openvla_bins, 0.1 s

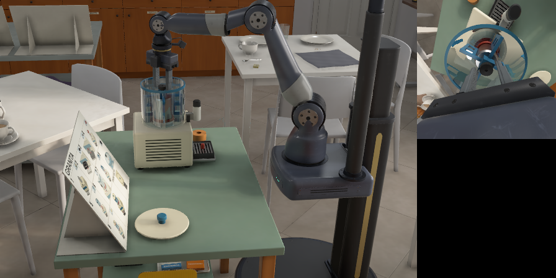R -163 -192 1956, -1 90 43, 80 27 -54, 44. Base. Camera 951, 1 -90 -43

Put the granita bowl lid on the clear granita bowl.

128 118 121 127 126 128 102 128 128 128
